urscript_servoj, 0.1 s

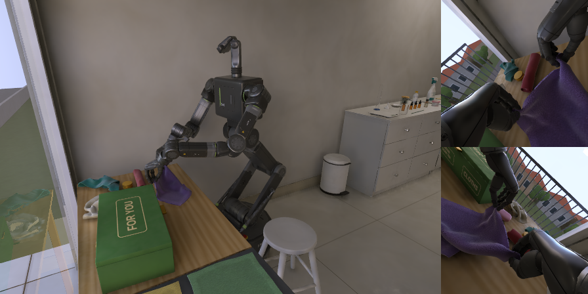R joints 28 13 -45 101 1 -76 40, 492 -36 794, 10 1 -99, 98 14 10, 0, tips 16 45 122, 20 61 126, 4 54 124, -12 51 122, -27 53 110. L joints 48 18 -37 64 62 -60 -39, 602 100 801, 6 -8 -99, -56 82 -10, 0, tips 14 -43 122, 21 -56 127, 3 -53 124, -13 -48 122, -27 -50 110. Torso joints 298. Base. Camera 1001 1274 1419, -53 -77 -35, -82 57 -1
servoj([0.4950, 0.2345, -0.7883, 1.7670, 0.0248, -1.3321, 0.7016]) # right
rq_move(255) # right
set_thumb([0.016, 0.045, 0.122]) # right
set_index([0.020, 0.061, 0.126]) # right
set_middle([0.004, 0.054, 0.124]) # right
set_ring([-0.012, 0.051, 0.122]) # right
set_little([-0.027, 0.053, 0.110]) # right
servoj([0.8382, 0.3159, -0.6522, 1.1151, 1.0885, -1.0545, -0.6751]) # left
rq_move(255) # left
set_thumb([0.014, -0.043, 0.122]) # left
set_index([0.021, -0.056, 0.127]) # left
set_middle([0.003, -0.053, 0.124]) # left
set_ring([-0.013, -0.048, 0.122]) # left
set_little([-0.027, -0.050, 0.110]) # left
set_torso([0.298])
set_base([0.000, 0.000, 0.0000])

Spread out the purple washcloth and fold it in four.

servoj([0.5256, 0.2193, -0.7840, 1.7912, 0.0126, -1.3478, 0.6938]) # right
set_thumb([0.019, 0.066, 0.111]) # right
set_index([0.020, 0.041, 0.118]) # right
set_middle([0.004, 0.048, 0.122]) # right
set_ring([-0.012, 0.052, 0.122]) # right
set_little([-0.027, 0.054, 0.110]) # right
servoj([0.7990, 0.3917, -0.6043, 1.2344, 1.0966, -1.0582, -0.6054]) # left
set_thumb([0.019, -0.069, 0.110]) # left
set_index([0.019, -0.035, 0.118]) # left
set_middle([0.005, -0.046, 0.122]) # left
set_ring([-0.013, -0.047, 0.122]) # left
set_little([-0.027, -0.049, 0.110]) # left
set_base([0.000, 0.000, -0.0001])
